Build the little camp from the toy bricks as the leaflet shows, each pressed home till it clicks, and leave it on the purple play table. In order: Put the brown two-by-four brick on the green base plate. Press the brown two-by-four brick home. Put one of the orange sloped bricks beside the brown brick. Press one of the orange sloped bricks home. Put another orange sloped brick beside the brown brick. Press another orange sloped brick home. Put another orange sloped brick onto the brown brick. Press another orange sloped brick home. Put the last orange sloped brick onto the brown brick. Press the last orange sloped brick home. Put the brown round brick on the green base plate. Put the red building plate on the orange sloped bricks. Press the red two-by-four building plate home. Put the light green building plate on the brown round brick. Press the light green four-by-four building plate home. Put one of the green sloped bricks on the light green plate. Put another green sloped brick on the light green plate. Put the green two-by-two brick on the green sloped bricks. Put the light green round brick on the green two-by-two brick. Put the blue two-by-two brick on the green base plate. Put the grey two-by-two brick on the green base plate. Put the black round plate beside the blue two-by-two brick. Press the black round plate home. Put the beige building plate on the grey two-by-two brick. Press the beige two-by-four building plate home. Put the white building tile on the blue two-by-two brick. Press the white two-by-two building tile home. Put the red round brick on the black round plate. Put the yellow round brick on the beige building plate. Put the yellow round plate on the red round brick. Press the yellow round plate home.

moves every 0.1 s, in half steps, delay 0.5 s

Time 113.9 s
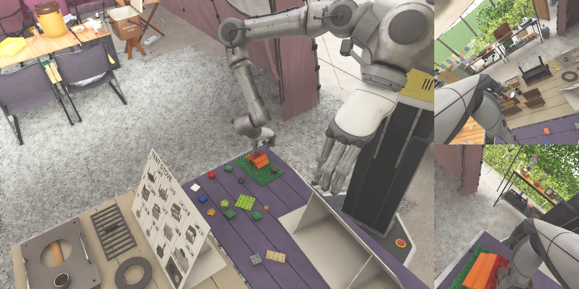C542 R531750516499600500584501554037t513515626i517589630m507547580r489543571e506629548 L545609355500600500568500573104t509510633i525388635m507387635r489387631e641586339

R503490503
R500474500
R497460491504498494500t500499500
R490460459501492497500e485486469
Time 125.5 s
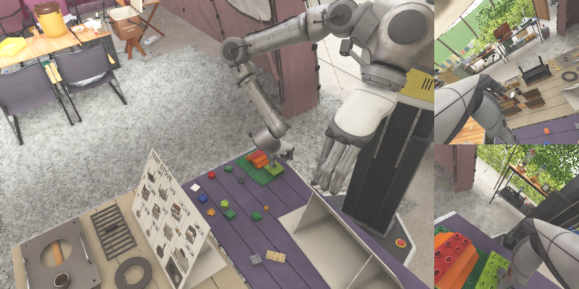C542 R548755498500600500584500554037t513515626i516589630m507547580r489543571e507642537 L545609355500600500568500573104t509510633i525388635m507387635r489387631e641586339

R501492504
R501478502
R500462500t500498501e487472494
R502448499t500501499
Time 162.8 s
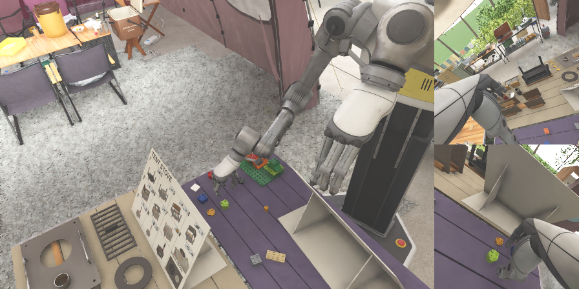C542 R488746455498600498413497451027t514521634i516581635m507547580r489543571e569698535 L545609356500600500568500573104t509510633i525388635m507387635r489387631e641586339

R503522501t501506500i500495500
R503514501t502509500i500492500
R501506502t501505500i500490500
Rt501505500i500495500
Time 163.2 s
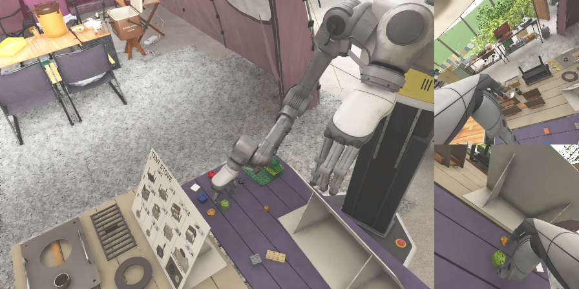C542 R487754451500600500413499451026t514522634i516580635m507547580r489543571e567699530 L544610355500600500568500573104t509510633i525388635m507387635r489387631e641586339

Rt500504499i500497499
Rt501511497i501492497m500500497r500501498
Rt501517495i502485495r500500497
Rt501517495i502484495m500500496r500500497
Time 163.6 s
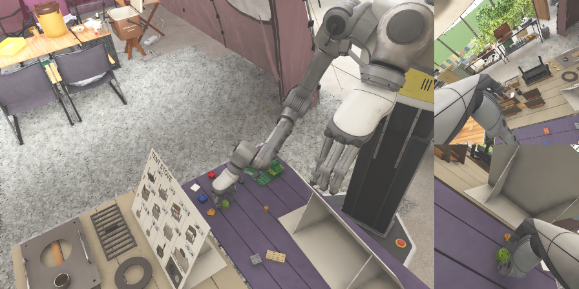C542 R487759451500600500413499451016t515528635i517574636m507547580r489543571e568699528 L545609356500600500568500573104t509510633i525388635m507387635r489387631e641586339

R502498499t501516495i502483495m500500497r500500497
Rt501516496m500500497r500500497
Rt501516496m500500497r500500497
Rt501516496i503484496m500500497r500501497
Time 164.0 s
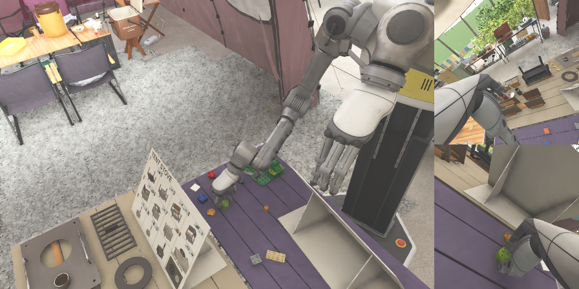C542 R486759451499600500413499451014t515530634i516573635m507547578r489544570e568699528 L545610355500600500568500573104t509510633i525388635m507387635r489387631e641586339

R503494501t501517496m500500497r500501497
R506476504t501517496m500500497r500501497
R514458510t501516495m500500497e497496522
R537446527t501516495i502483495m500501497r500501498
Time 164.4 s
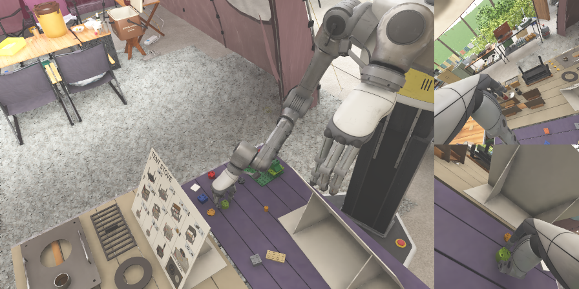C542 R486759451499600500413499451014t515530634i516572635m507547575r489544566e568699528 L545610356500600500568500573104t509510633i525388635m507387635r489387631e641586339

R561444547500498500500t501516495
R578450560t501516495r500502499
R584458564500498500500t500516495
R586466570502496499500t500516495
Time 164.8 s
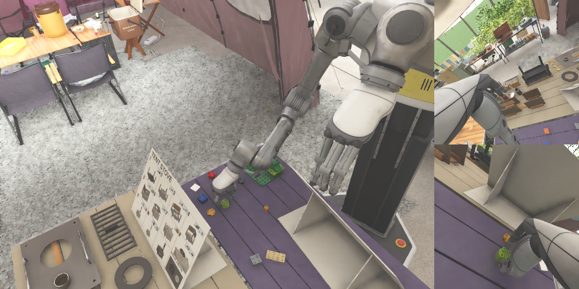C542 R487756451499600499413499451013t515530634i517573635m507547570r489545562e568699529 L544610355500600500568500573104t509510633i525388635m507387635r489387631e641586339

R584470572501494497500t500516496
R583472575499494498500t500516496
R583474575499496498500t500516496
R585476574500496500500t500516495e571452577
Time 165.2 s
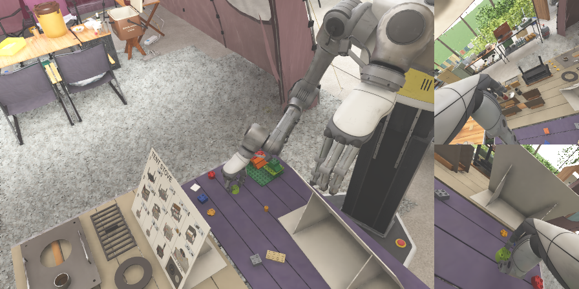C542 R500746461499600499413498450014t515530634i517573635m507548568r489546560e576698541 L545609356500600500568500573104t509510633i525388635m507387635r489387631e641586339

R585478574502494499500t500516495e571446575
R579486570t500516495e572446566
R567496559499496498500t500516496e566450551
R545512537t500516496e546468528
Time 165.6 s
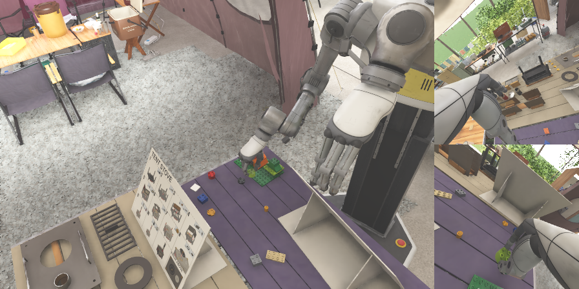C542 R515740474499600499415499448014t515530634i517572635m507548568r489547560e591693557 L545610355500600500568500573104t509510633i525388635m507387635r489387631e641586339

R521524518t500516496
R508520506t500517496
Rt500517495
Rt500516495
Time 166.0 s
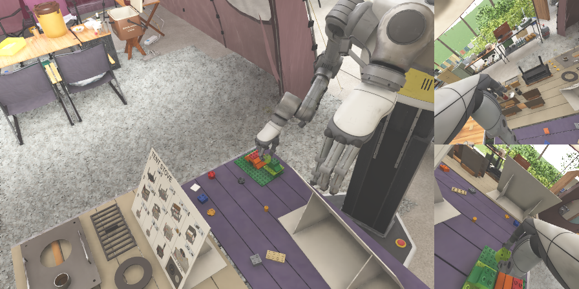C542 R534736490499600500417499445014t515530634i517572635m507548568r489547560e608682572 L545609356500600500568500573104t509510633i525388635m507387635r489387631e640586339

Rt500516495
Rt500516495
R506498500500496500500t500516496
R513498500500492500500t500516496
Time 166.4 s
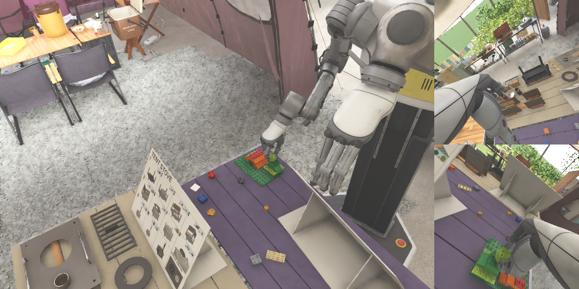C542 R538739494499600499417499444014t515530634i517572635m507548568r489547560e615678576 L544610355500600500568500573104t509510633i525388635m507387635r489387631e640586339

R515498499503492501500t500516496
R513498500501494502500t500517495
R508498499500496500500t500517495
Rt500516495
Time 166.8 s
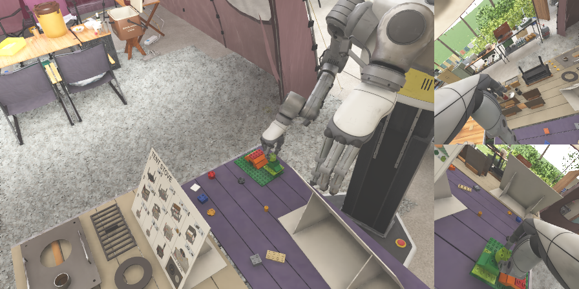C542 R538739494499600499417499444014t515530634i517572635m507548568r489547560e615678576 L545609356500600500568500573104t509510633i525388635m507387635r489387631e640586339

Rt500516496
Rt500516496
Rt500516496
Rt500516495
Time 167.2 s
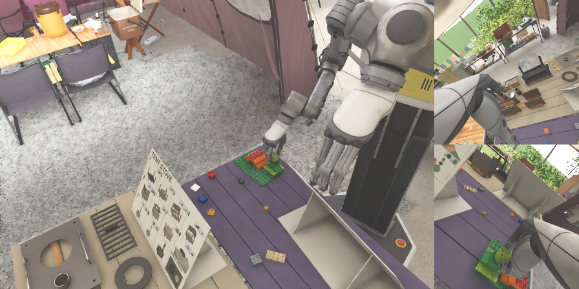C542 R541739494499600500420499440014t515530634i517572635m507548568r489547560e615677577 L545610356500600500568500573104t509510633i525388635m507387635r489387631e640586339

R501502502t500516495
R500506500t500516495
R501508502t500516496
R501508504t500516496
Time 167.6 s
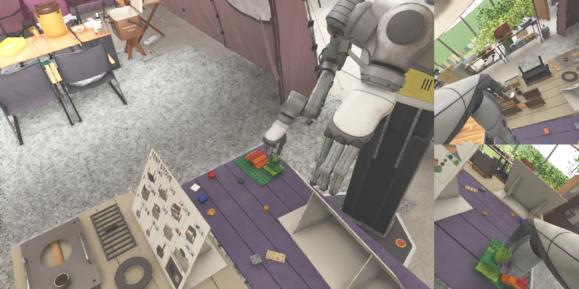C542 R541739494499600500421500439014t515530634i517572635m507548568r489547560e614676578 L545610355500600500568500573104t509510633i525388635m507387635r489387631e640586339

R501506504t500516496
R498504501t500516496
R497500497t500516496
R500500494t500517496
R505500496t500517496
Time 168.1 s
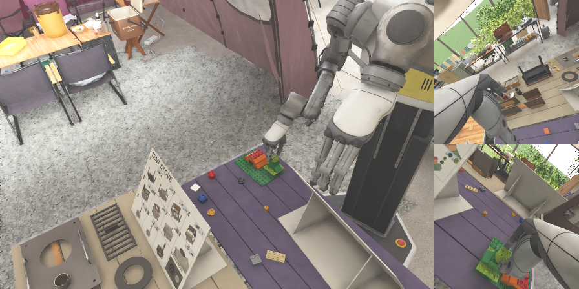C542 R541740494499600500421500439014t515530634i517572635m507548568r489547560e614677577 L545610356500600500568500573104t509510633i525388635m507387635r489387631e640586339

R509500501t500517495
R508500506t500517495
R505500507t500517495
R500500506t500516495
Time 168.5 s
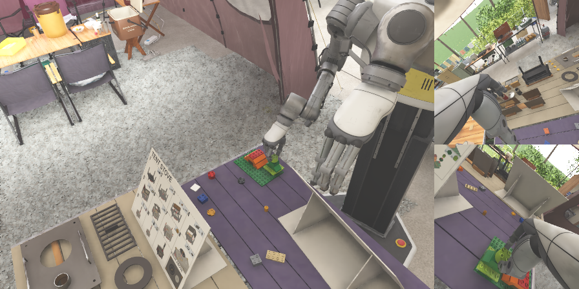C542 R540741494499600500421499439014t515530634i517572635m507548568r489547560e614677577 L545609356500600500568500573104t509510633i525388635m507387635r489387631e640586339

R498502501t500516495
Rt500517495
Rt500517496
Rt500517496
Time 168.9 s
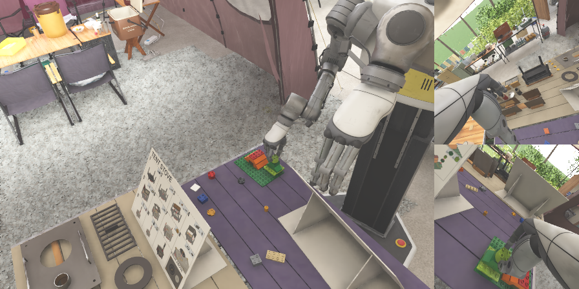C542 R541741493499600500421499439014t515530634i517572635m507548568r489547560e615677577 L545610355500600500568500573104t509510633i525388635m507387635r489387631e640586339

Rt500517496
Rt500517495
R500504500t501525492i504477492
R500512500t501528491i504474491
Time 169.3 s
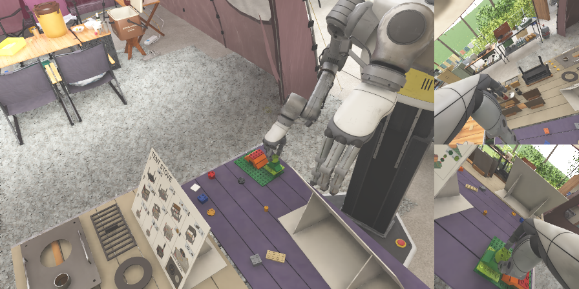C542 R541741494499600500421500439014t515529634i517572635m507548568r489547560e615677577 L545610355500600500568500573104t509510633i525388635m507387635r489387631e640586339

R502518499t501528491
R502522499t501528490
R502520499t501528490
Rt503528490
Rt503528491
Rt503528491
Rt503528491
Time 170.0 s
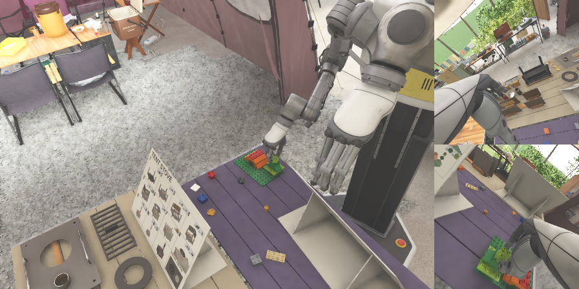C542 R541742494499600500421499439014t515530634i517571635m507548568r489547560e615677576 L545609356500600500568500573104t509510633i525388635m507387635r489387631e640586339

R501512502t502526492i503478493
R501506502t502523493i502480494
R503504501t501512497i501490497
R500502500t500501500i501500500
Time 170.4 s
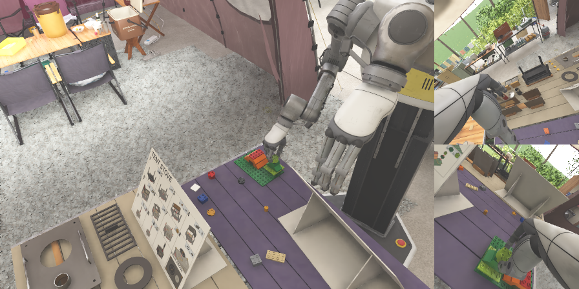C542 R541743494499600500421499439014t515529634i517570635m507548568r489547560e615677576 L545610355500600500568500573104t509510633i525388635m507387635r489387631e640586339

R501500502t500499500i501500500
Ri501500500
R503488501i500501500
R502468499t500499500
R483456493t500498500i500502500
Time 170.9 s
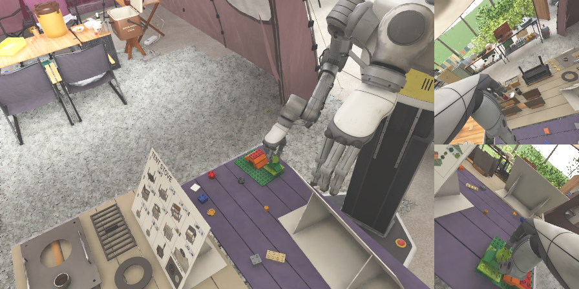C542 R541743494499600500421499439015t515529634i516571635m507548568r489547560e615677576 L545610355500600500568500573104t509510633i525388635m506387635r489387631e640586339

R450458485498500501500t500497500m500500501r500499501
R422472476m500499506r500498505
R407488469500498500500i499502500m500498508r500497507
R400500467t499497500i499505500m500499508r500498507
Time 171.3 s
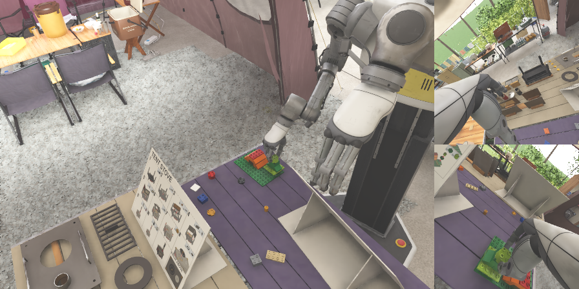C542 R541741494499600500421500439018t515527634i517573635m507548568r489547560e615677577 L545610355500600500568500573104t509510633i525388635m506387635r489387631e640586339

R399506465501498502500t499496500i499505500m499500506r500499505
R403508464499498503500r500500504
R405510463
R406512461i500501500m500500501r500500501
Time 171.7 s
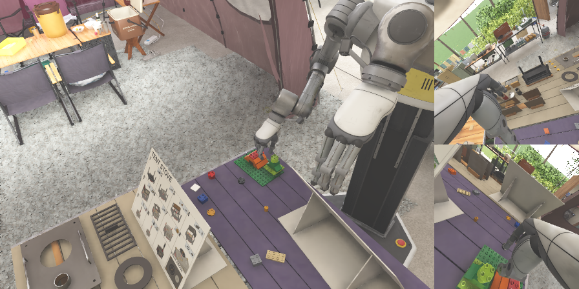C542 R531734491499600499421499439021t514525634i517575635m507548570r489546562e604679577 L545609355500600500568500573104t509510633i525388635m507387635r489387631e640586339

R407516458499498503500
R408520456
R408520456
R410520455499498503500
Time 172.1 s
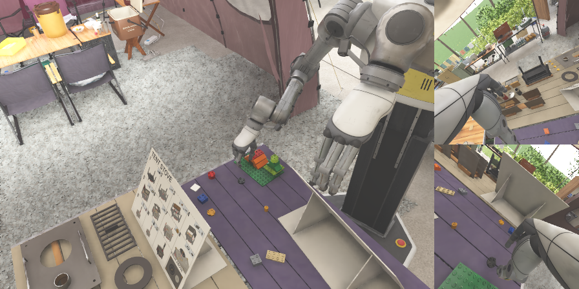C542 R507736483499600499422499438027t514521634i516580635m506547579r489544571e582683571 L544610356500600500568500573104t509510633i525388635m507387635r489387631e640586339

R413520456
R423516461499498503500
R441512470
R464508483
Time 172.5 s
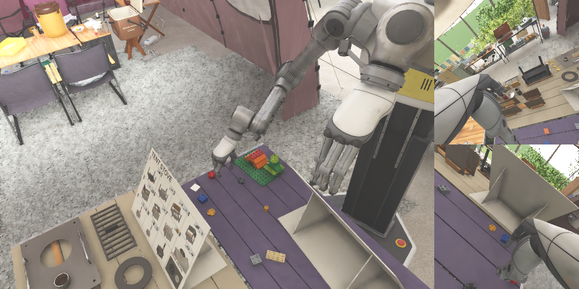C542 R487740474499600499422498437027t514520634i516581635m507547580r489544571e564686560 L544610356500600500568500573104t509510633i525388635m507387635r489387631e641586339

hold
hold
hold
hold
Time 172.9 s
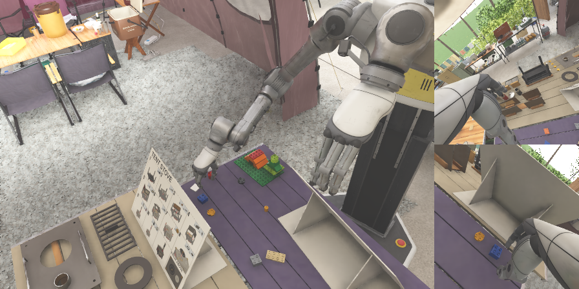C542 R468745465499600498423498436027t514520634i516581635m507547580r489544571e550686548 L544610355500600500568500573104t509510633i525388635m507387635r489387631e641586339

R500514489502498499500t500501500
R497530480t500505500i500496500m500500499r500500499
R497540478501500497500t500501500i500500501m500500501r500500501
R498542482501500497500t500502500i500499500r500500501
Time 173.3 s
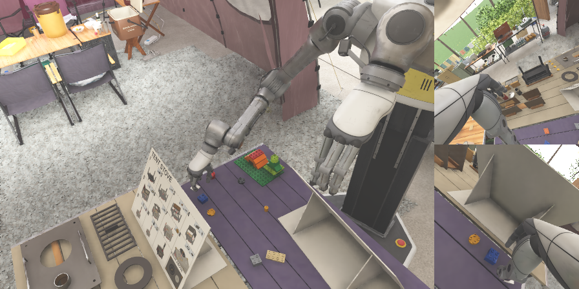C542 R465746464498600498423497436027t514520634i516581635m507547580r489544571e546685544 L545609356500600500568500573104t509510633i525388635m507387635r489387631e641586339

R500536489t500499500m500500501
R503528497t500501500i500497500
R504520501t501504500i500495500
R503514501t501507500i500492500
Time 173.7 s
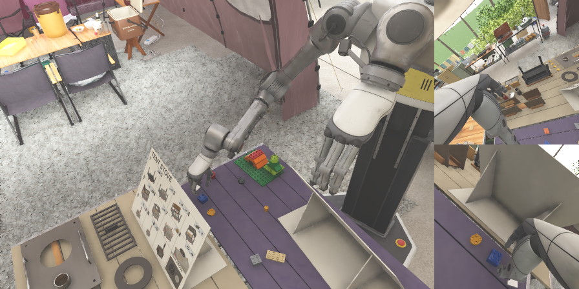C542 R464750461499600499424498435024t514523634i516579635m507547579r489544571e545686541 L544610356500600500568500573104t509510633i525388635m507387635r489387631e641586339

Rt502509500i500495500
Rt501503500i500495500
R503498501i500496499r500500499
Rt500507498i501489497m500500497r500500497
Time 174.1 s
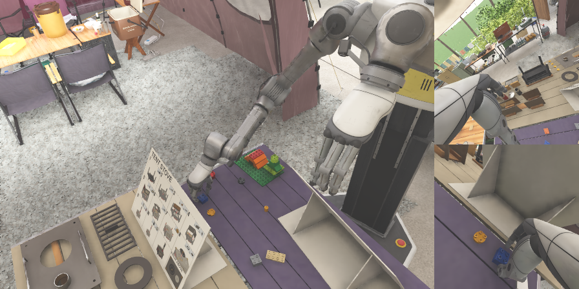C542 R464758459500600499424500435023t514523634i517579635m507547580r489544572e545688536 L544610356500600500568500573104t509510633i525388635m507387635r489387631e641586339

Rt501514496i502484495
R502498499t501516496m500500496r500500497
Rt501517496i502484496m500500497r500500497
Rt501516496m500500497r500500497
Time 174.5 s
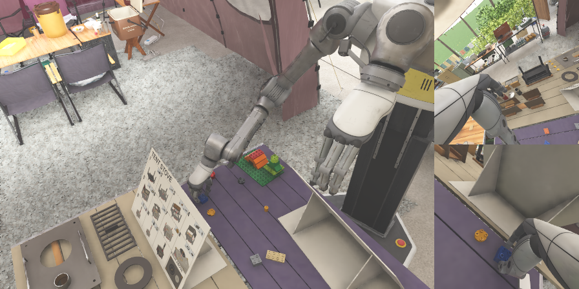C542 R464759459500600499424499435015t515529634i516574636m507547580r489544572e546688535 L544609356500600500568500573104t509510633i525388635m507387635r489387631e641586339

Rt501516496m500500497r500500497
Rt501516495m500500497r500501497
R503494501t501516495m500500497r500501497
R508480504500496500500t501516495m500500497r500501497
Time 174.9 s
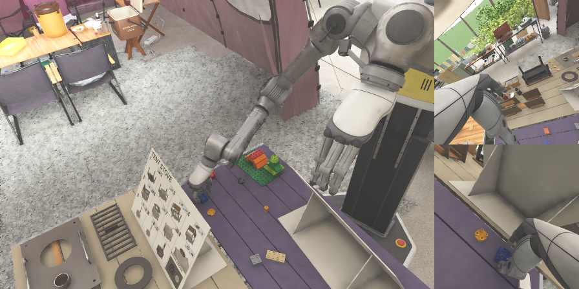C542 R464759460500600499424499435014t515529634i517571635m507547577r489544569e546688535 L544610356500600500568500573104t509510633i525388635m507387635r489387631e641586339

R513464508501492502500t501516496m500500497r500501497
R527458516500480500500t501516496m500501497e484472550
R540462522500470500500t501516496r500501499e478460565
R545468527500466500500t501516496m500501499e478452569
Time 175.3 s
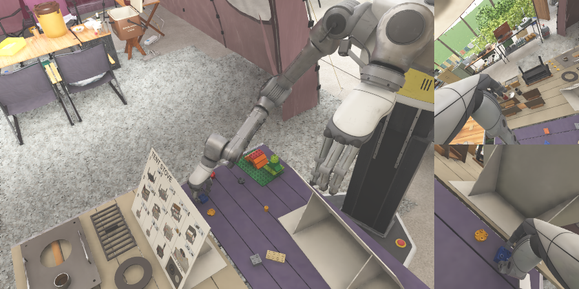C542 R464759459500600499424499435014t515529634i517572635m507547573r489544564e546688535 L544610356500600500568500573104t509510633i525388635m507387635r489387631e641586339

R550474527499464498500t501516496m500501499e476448565
R550478529499462498500t501516496
R548478530499462498500t501516496
R548480530499462498500t501516496
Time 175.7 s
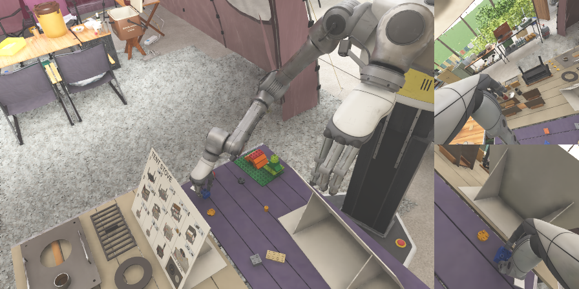C542 R467754461499600500429499430014t515529634i516571635m507547569r489546561e545685541 L544610355500600500568500573104t509510633i525388635m507387635r489387631e641586339

R550480529499462498500t500516496
R550482529499462498500t500516496
R548482530499462498500t500516496
R548486530499462498500t500516495
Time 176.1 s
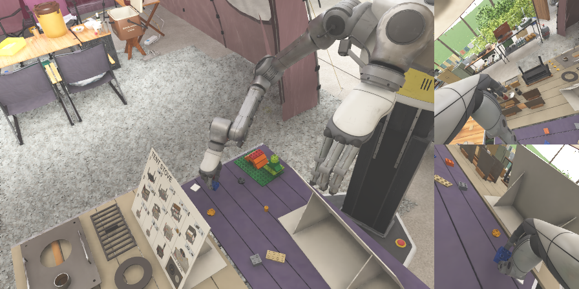C542 R476748467499600500449499414015t515529634i516571635m507549568r489546560e541675556 L544609356500600500568500573104t509510633i525388635m507387635r489387631e641586339

R548490528499462498500t500516495
R546498528499464498500t500516496
R545504527499464498500t500516496
R549506525499462498500t500516496
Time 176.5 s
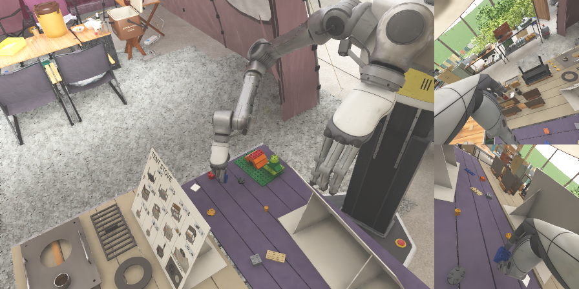C542 R488744473499600499477499403015t515529634i516571635m507549567r489546560e536662566 L544609356500600500568500573104t509510633i525388635m507387635r489387631e641586339

R549508525500462500500t500516496
R547510526500462500500t500516496
R548510528501462497500t500516496
R547512526501462497500t500516496
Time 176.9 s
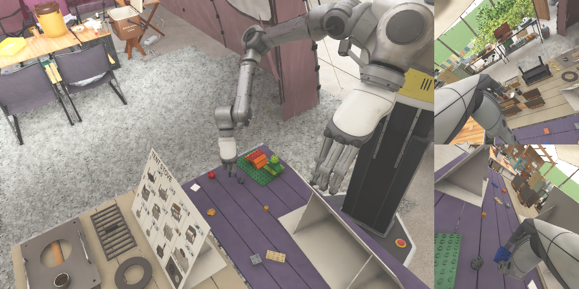C542 R497743479500600499504499400015t515529634i516571635m507549567r489546560e530649571 L544610356500600500568500573104t509510633i525388635m507387635r489387631e641586339

R549516525500462500500t500516496
R546522522500466500500t500516496
R539526520502472499500t500516495
R524528513502482499500t500516495
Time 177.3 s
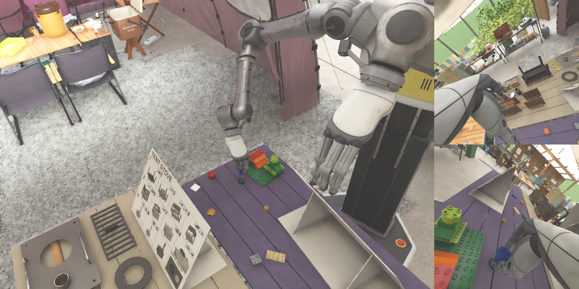C542 R507746484500600499531499405015t515529634i516571635m507549567r489546560e527643571 L544610356500600500568500573104t509510633i525388635m507387635r489387631e641586339

R511528507500492500500t500516496
R507518502t500516496
Rt500516496
R502498499t500516496
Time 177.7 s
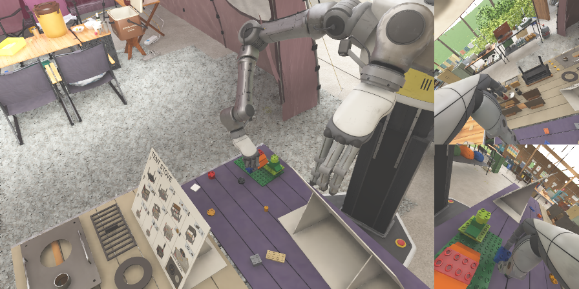C542 R517750489500600499554499416015t515529634i516571635m507549567r489546560e527644571 L544609356500600500568500573104t509510633i525388635m507387635r489387631e641586339

Rt500516496
Rt500516496
R498500501502500499500t500516496
R497504503t500516496
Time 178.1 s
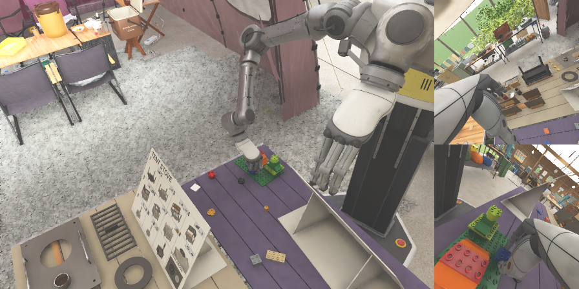C542 R519755491500600499559499419015t515529634i516571635m507549567r489546560e528648570 L544610356500600500568500573104t509510633i525388635m507387635r489387631e641586339

R497508503t500516496
R496508501t500516496
R499504496t500516495
R502500495t500516495
R506500498t500516496
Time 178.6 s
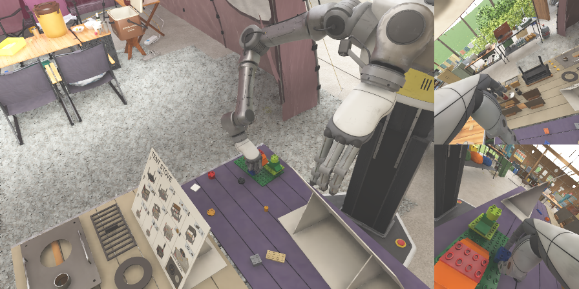C542 R518755491501600500559499419015t515529634i516571635m507549567r489546560e528648569 L544609356500600500568500573104t509510633i525388635m506387635r489387631e641586339

R509500501t500517496
R506500504t500517496
R502498506t500517496
R498498505t500517496
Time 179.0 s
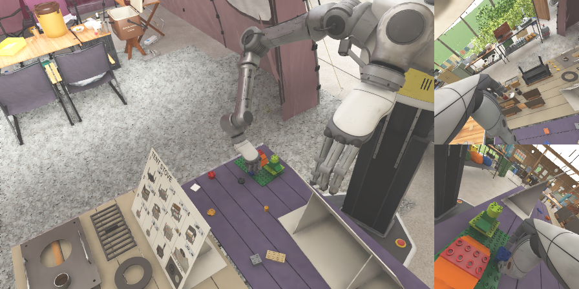C542 R517757491501600500559499419015t515529634i516571635m507549567r489546560e528649569 L545609356500600500568500573104t509510633i525388635m507387635r489387631e641586339

R496500499t500517495
R499500496t499516495
R503500497t499516495
Rt499517495
